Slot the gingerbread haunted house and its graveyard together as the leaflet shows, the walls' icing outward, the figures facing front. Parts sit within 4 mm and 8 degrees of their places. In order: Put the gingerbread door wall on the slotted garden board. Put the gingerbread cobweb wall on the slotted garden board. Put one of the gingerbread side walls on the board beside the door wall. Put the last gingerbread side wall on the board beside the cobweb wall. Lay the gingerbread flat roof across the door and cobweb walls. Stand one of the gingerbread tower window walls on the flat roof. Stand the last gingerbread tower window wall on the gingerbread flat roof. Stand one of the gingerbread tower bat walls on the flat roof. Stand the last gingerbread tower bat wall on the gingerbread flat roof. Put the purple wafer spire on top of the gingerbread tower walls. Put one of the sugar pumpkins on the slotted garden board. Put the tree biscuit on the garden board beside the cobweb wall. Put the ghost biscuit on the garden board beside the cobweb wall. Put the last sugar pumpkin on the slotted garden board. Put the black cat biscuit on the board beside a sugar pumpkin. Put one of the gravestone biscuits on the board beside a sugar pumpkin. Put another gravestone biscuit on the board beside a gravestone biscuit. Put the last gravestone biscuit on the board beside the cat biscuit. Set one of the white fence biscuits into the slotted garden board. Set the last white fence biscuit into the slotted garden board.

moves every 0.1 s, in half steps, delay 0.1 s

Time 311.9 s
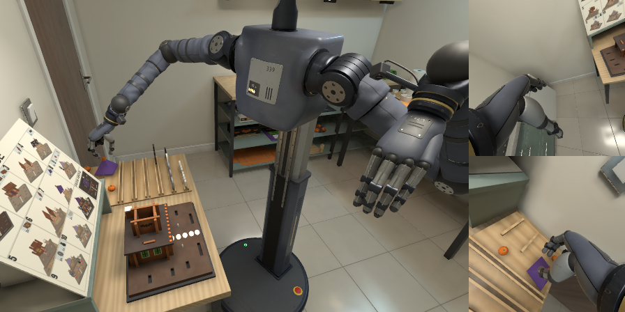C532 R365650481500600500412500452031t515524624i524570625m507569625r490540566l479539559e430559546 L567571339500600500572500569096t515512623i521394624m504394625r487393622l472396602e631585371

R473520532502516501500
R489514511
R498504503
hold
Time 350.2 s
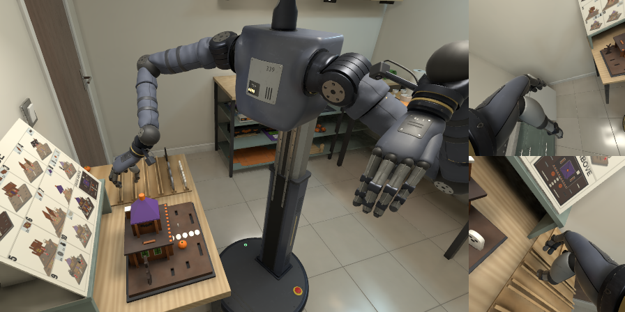C532 R400659447490597521411500454043t514518625i524576625m507576626r490540565l478540558e416567516 L567571339500600500572500569096t515512623i521394624m504394625r487393622l472396602e631585372

R399516581517486511500e509484535
R389514571516486512500e504486518
R387516567517488511500l500499501e501494506
R385514563516488512500
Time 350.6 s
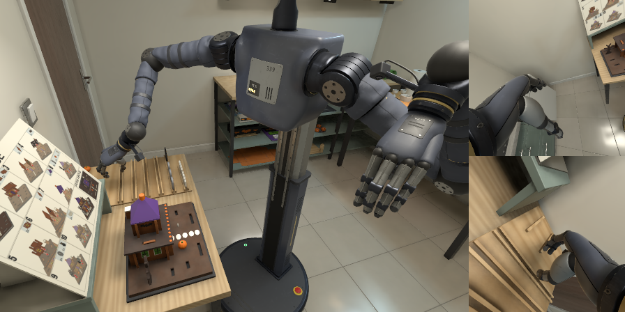C532 R375662467478592533417500444043t514518625i524576625m507576626r490540566l479540559e417562523 L567571339500600500572500569096t515512623i521394624m504394625r487393622l472396602e631585371

R387516561514488511500
R388514563514488511500
R393514559513488513500
R405514551511488511500e496522469
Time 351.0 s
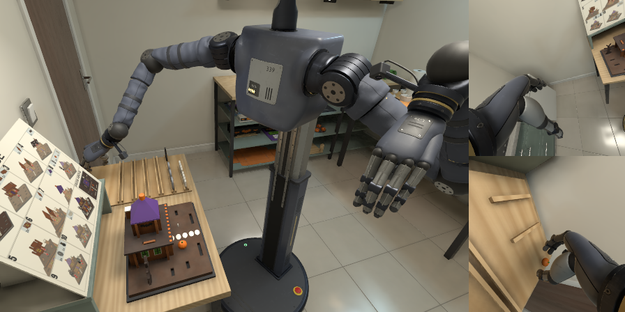C532 R352665480469586541422501438043t514518625i524576625m507576626r490540566l479539560e417564522 L567571339500600500572500569096t515512623i521394624m504394625r487393622l472396602e631585371

R432514539508492509500e496520469
R458512521505496506500
R484510508
hold
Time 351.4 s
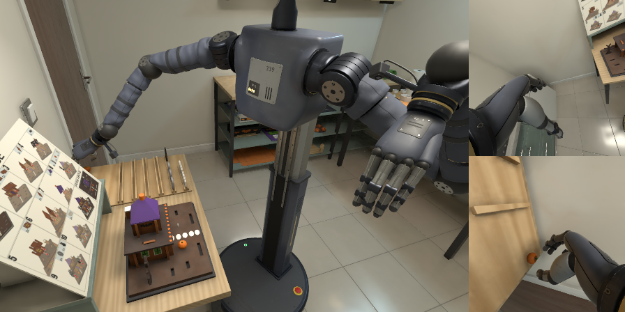C532 R336668489461581544426501433043t514518625i524576625m507576626r490540566l479539560e417569516 L567571339500600500572500569096t515512623i521394624m504394625r487393622l472396602e631585372

R500498500
hold
R500502500t501506500i500496501m500495500
R500514500499498502500t501507500m500494500
